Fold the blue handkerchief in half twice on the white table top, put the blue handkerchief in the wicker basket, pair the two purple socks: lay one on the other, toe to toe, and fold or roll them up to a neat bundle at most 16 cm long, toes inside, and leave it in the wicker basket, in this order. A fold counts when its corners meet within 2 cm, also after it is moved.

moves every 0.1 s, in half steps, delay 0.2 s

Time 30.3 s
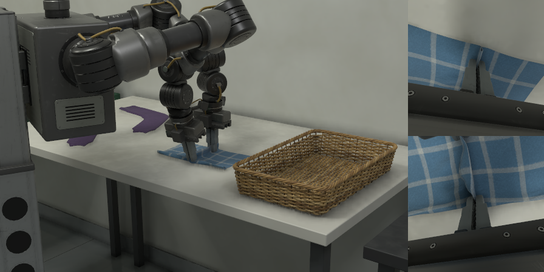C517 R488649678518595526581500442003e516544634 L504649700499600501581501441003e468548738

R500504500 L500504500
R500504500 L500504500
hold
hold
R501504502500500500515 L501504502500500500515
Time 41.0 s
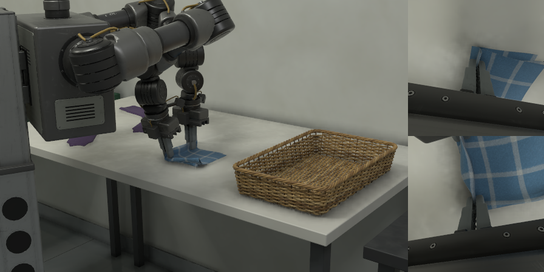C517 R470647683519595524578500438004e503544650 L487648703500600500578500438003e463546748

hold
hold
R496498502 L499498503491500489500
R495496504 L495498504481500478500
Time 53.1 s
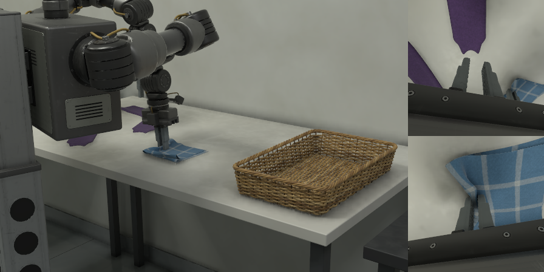C517 R465650708508600494581490443009e494553669 L447620761500600500586500449023e395529784

R504478498507500512500
R505472496510500513500
R503480497507500510500
hold
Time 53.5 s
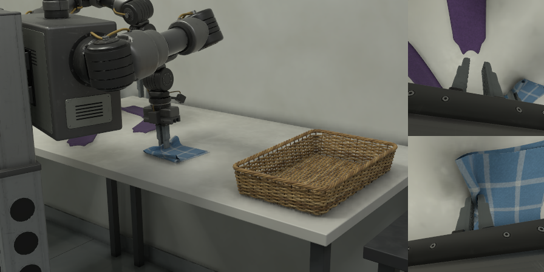C517 R466647707504600497582495443008e498552667 L447620761500600500586500449023e395529784

hold
hold
R500510500500504500500
R500518500500508500500
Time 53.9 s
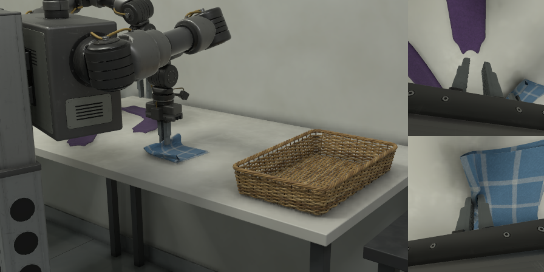C517 R466645707500600500582500443008e502551664 L448620761500600500586500449023e395529784

R498520501
R498514501500502500522
R498506501
hold
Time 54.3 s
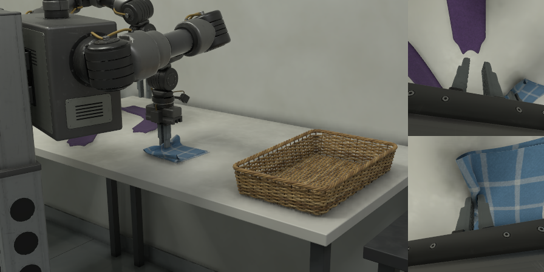C517 R466648707500600500580500440008e501553664 L448620761500600500586500449023e395529784

R499498498499500498500
R498498495498500496500
R495498489498500496500
R491498484496500495500
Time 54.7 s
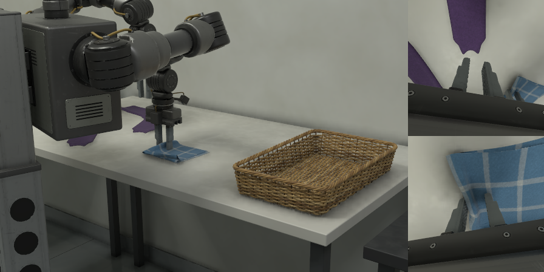C517 R466648707500600500580500440030e501554665 L448620761500600500586500449023e395529784

R494502487496500495500
R495504493
R499504498499500498500
hold
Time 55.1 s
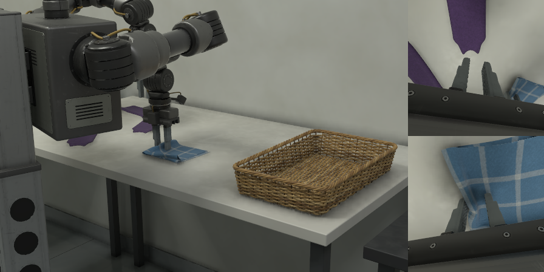C517 R465648705503600497580496440030e499553666 L447620761500600500586500449023e395529784

hold
hold
R499506498
R500510500
R500508500
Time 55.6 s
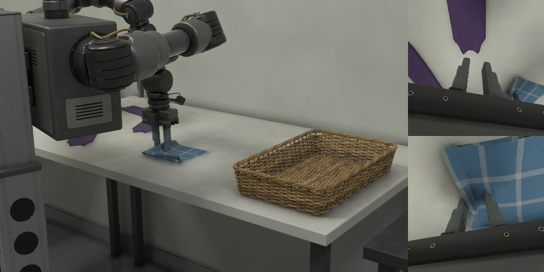C517 R465649704504600497580495440030e499553666 L447620761500600500586500449023e395529784

R500504500
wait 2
R502504499500500500493
R504504498500500500490
R503504497499500498490
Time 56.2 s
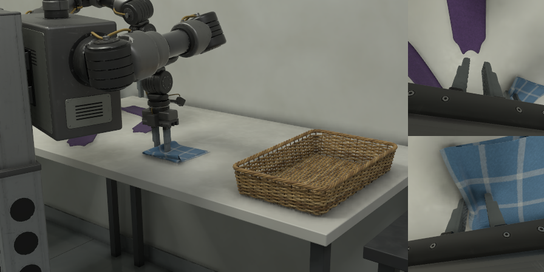C517 R465650704504600497580495440030e498554666 L447620761500600500586500449023e395529784

R503504497497500497490
R505504496496500495500
R505504496496500495490
R507504495498500496491
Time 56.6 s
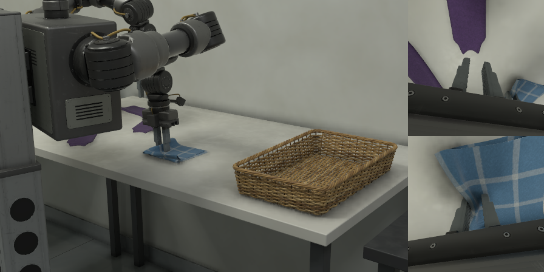C517 R465650704506600496580493440021e498554667 L447620761500600500586500449023e395529784

R505504496499500498495
R505502496499500498495
R505500496
R504496498502500504500
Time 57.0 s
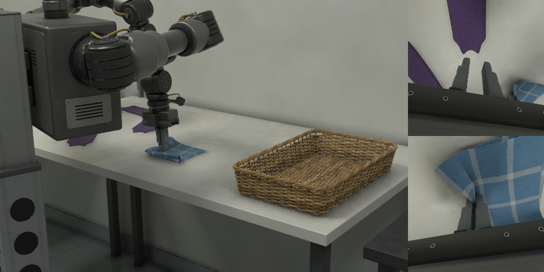C517 R466650703508600494580490440004e497553667 L447620761500600500586500449023e395529784

R502488499505500507500
R504480498507500512500
R505474496510500513500
R505480496
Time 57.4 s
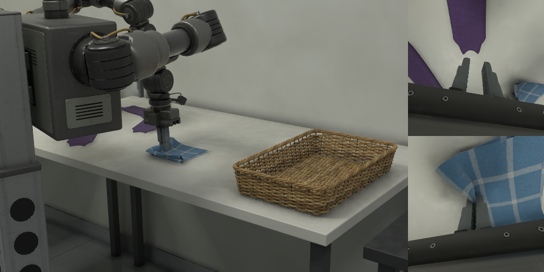C517 R466648703506600496580493440004e499553666 L448620761500600500586500449023e395529784

R501490497504500505500
R498498501501500502500
hold
hold
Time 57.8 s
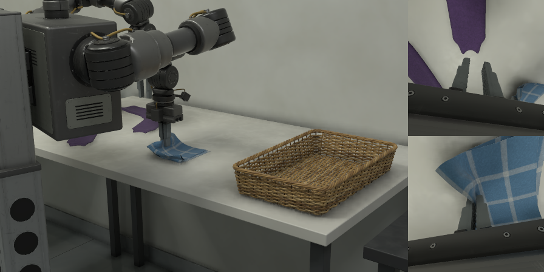C517 R467645702500600501580500440004e505551661 L447620761500600500586500449023e395529784

hold
R503482497e499482498
R506462493e503466492
R511434491e511444480
R514418487e505426476
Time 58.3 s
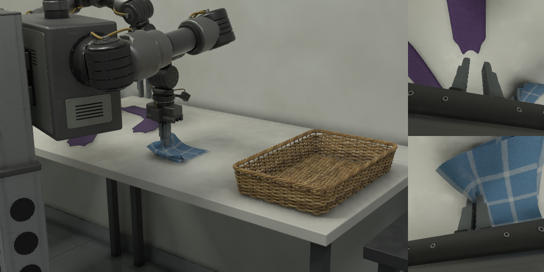C517 R467644702500600500580500440004e505550661 L448620761500600500586500449023e395529784

R519404487e502406469
R516402486e501412467
R516404482e505424461
R519404479e505428456
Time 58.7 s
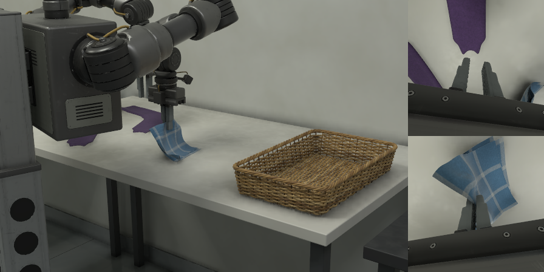C517 R470628700500600501580500440004e506536657 L448620761500600500586500449023e395529784

R524408474e499416448
R525408473e495416445
R525410472
R523416472
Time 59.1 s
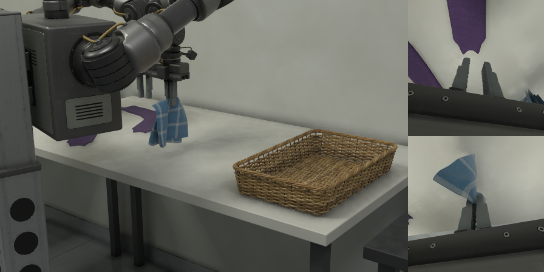C517 R474609696500600501580500440004e507520648 L448620761500600500586500449023e395529784

R520432476
R514452483
R507476490
hold
